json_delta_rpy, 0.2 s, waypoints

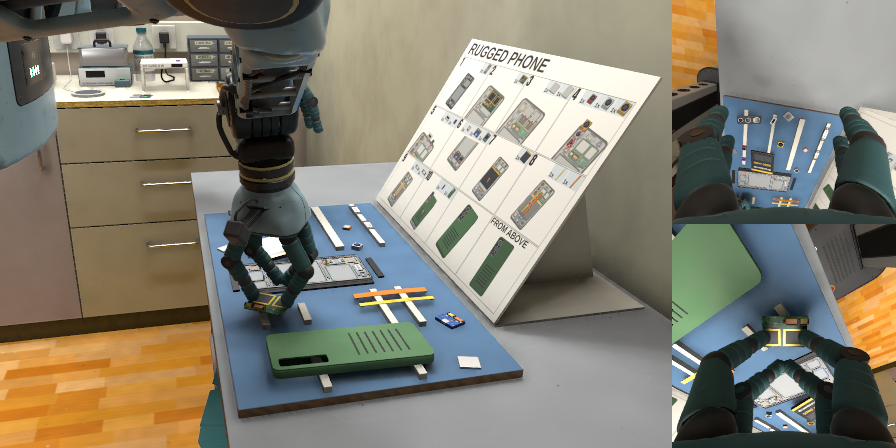R 364 -87 46, 7 12 -99, -84 54 0, 28, tips 19 -22 131, 19 22 131, -19 5 130, -19 -5 130. L 428 295 150, 0 0 -100, 98 18 0, 112, tips 19 66 131, 19 -66 131, -19 -66 131, -19 66 131. Base. Camera 264 -749 384, 23 90 -36, 97 -24 2

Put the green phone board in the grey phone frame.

{"right": {"position": {"x": 21.6, "y": 14.9, "z": 11.1}, "rotation": {"roll": 0.0, "pitch": 0.0, "yaw": -10.8}, "grip": 0.11, "thumb": {"thumb_x": 0.0, "thumb_y": 11.8, "thumb_z": -4.1}, "index": {"index_x": 0.0, "index_y": -20.5, "index_z": -7.8}, "middle": {"middle_x": 0.0, "middle_y": -14.6, "middle_z": -7.7}, "ring": {"ring_x": 0.0, "ring_y": 14.6, "ring_z": -7.7}}, "left": {"position": {"x": -0.1, "y": 0.2, "z": 0.1}}, "base": {"forward": -0.1, "left": 0.1, "turn_left": 0.0}}
